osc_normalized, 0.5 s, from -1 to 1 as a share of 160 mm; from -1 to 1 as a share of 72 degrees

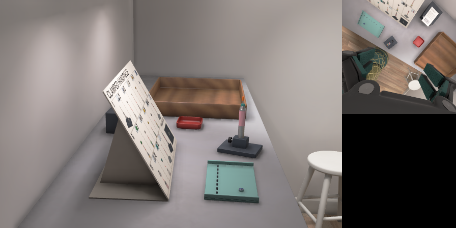R 614 -402 508, 0 0 -100, -1 -100 0, 112. Camera 1080 919 497, -21 -94 -28, -98 21 2

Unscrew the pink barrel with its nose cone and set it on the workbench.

[-0.019, -0.020, -0.104, -0.005, 0.019, -0.089, -1.00]
